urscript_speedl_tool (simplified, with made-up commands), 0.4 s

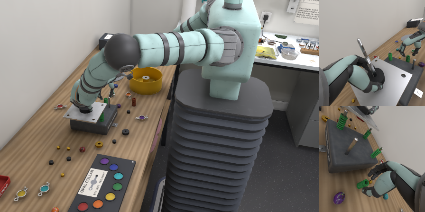R -194 768 1171, 0 100 0, -92 0 -39, 30, tips 13 18 105, 20 61 105, 6 61 105. L -238 679 949, 23 89 39, 86 0 -51, 41, tips 13 -14 105, 20 -67 105, 5 -67 105. Base. Camera 822, 4 57 82, 100 -7 0

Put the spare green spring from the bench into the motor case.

right: speedl(in_tool([0.001, 0.001, 0.051, 0.00, 0.00, 0.00]), a=5)
right: rq_move(158)
right: set_thumb([0.000, 0.000, 0.000])
right: set_index([0.000, 0.000, 0.000])
right: set_middle([0.000, 0.000, 0.000])
left: speedl(in_tool([0.000, 0.000, 0.000, 0.00, 0.00, 0.00]), a=5)
left: rq_move(174)
left: set_thumb([0.000, 0.000, 0.000])
left: set_index([0.000, 0.000, 0.000])
left: set_middle([0.000, 0.000, 0.000])
set_base([0.000, 0.000, 0.000])
